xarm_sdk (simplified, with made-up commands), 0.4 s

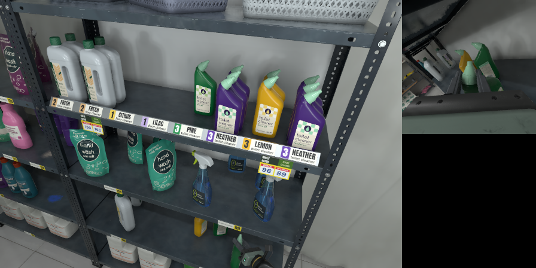R 584 -257 201, 64 75 -13, 65 -63 -43, 30. Base. Camera -145 -289 1240, 80 26 -54, 33 -94 3
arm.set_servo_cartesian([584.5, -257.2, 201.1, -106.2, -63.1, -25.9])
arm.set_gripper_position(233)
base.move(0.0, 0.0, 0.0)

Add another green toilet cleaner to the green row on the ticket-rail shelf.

arm.set_servo_cartesian([577.0, -258.8, 213.2, -105.3, -63.4, -28.2])
arm.set_gripper_position(158)
base.move(0.0, 0.2, 0.0)
